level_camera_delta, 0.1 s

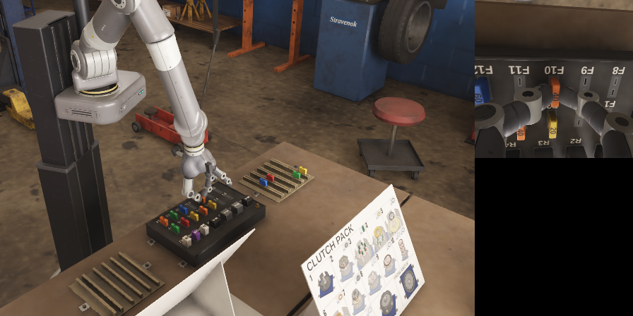R -102 914 1282, 8 99 8, 66 -11 74, 2, tips 0 -12 174, 30 97 176, 0 13 177, -30 104 172. Base. Camera 983, 1 52 86, 100 -2 0

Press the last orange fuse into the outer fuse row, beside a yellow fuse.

R500508500500500500498t500524488i500500500m500461478r500501500 B500500500
